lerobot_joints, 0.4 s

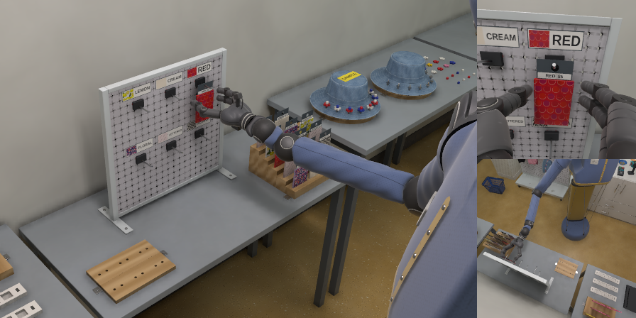R joints 3 40 7 88 13 -17 127, 872 -824 1122, 89 -46 0, -46 -89 -1, 88, tips 0 -56 177, 15 54 178, -15 54 178. Torso joints 915. Base. Camera 221 834 2076, 26 -79 -56, -94 -34 5
{"j1.pos": 2.6, "j2.pos": 40.1, "j3.pos": 7.0, "j4.pos": 88.0, "j5.pos": 12.9, "j6.pos": -16.8, "j7.pos": 127.1, "grip.pos": 58, "thumb_x.pos": 0.0, "thumb_y.pos": -56.4, "thumb_z.pos": 176.8, "index_x.pos": 15.2, "index_y.pos": 54.4, "index_z.pos": 178.2, "middle_x.pos": -15.2, "middle_y.pos": 54.4, "middle_z.pos": 178.0, "t1.pos": 914.9, "forward.pos": 0.0, "left.pos": 0.0, "turn_left.pos": 0.0}

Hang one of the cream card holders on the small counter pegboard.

{"j1.pos": -6.1, "j2.pos": 40.0, "j3.pos": 10.1, "j4.pos": 96.6, "j5.pos": 15.3, "j6.pos": -19.0, "j7.pos": 127.7, "grip.pos": 58, "thumb_x.pos": 0.0, "thumb_y.pos": -56.1, "thumb_z.pos": 176.8, "index_x.pos": 15.2, "index_y.pos": 55.3, "index_z.pos": 178.2, "middle_x.pos": -15.2, "middle_y.pos": 54.8, "middle_z.pos": 178.0, "t1.pos": 914.5, "forward.pos": 0.1, "left.pos": 0.0, "turn_left.pos": 0.0}
